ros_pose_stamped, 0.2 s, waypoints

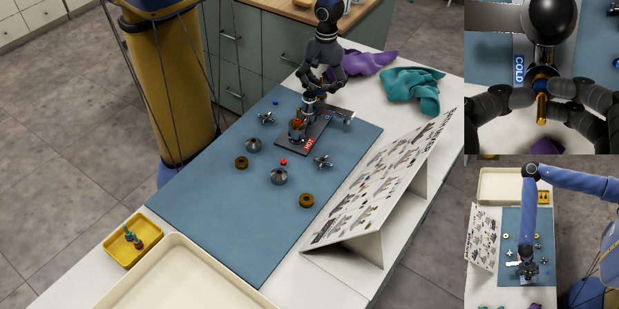R 598 113 108, 0 0 -100, -96 -30 0, 9, tips 0 -18 159, 15 15 160, -15 11 160. Camera 1189 -670 885, -54 39 -74, 64 76 -7
pose: {position: {x: 0.5980, y: 0.1133, z: 0.1080}, orientation: {x: -0.805, y: 0.594, z: 0.000, w: 0.001}}
gripper: {position: 0.0087}
thumb: {thumb_x: 0.0000, thumb_y: -0.0184, thumb_z: 0.1591}
index: {index_x: 0.0152, index_y: 0.0148, index_z: 0.1601}
middle: {middle_x: -0.0152, middle_y: 0.0107, middle_z: 0.1604}

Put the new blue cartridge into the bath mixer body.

pose: {position: {x: 0.5980, y: 0.1133, z: 0.1020}, orientation: {x: -0.804, y: 0.595, z: -0.002, w: 0.004}}
gripper: {position: 0.0000}
thumb: {thumb_x: 0.0000, thumb_y: -0.0142, thumb_z: 0.1565}
index: {index_x: 0.0152, index_y: 0.0088, index_z: 0.1567}
middle: {middle_x: -0.0152, middle_y: 0.0089, middle_z: 0.1602}
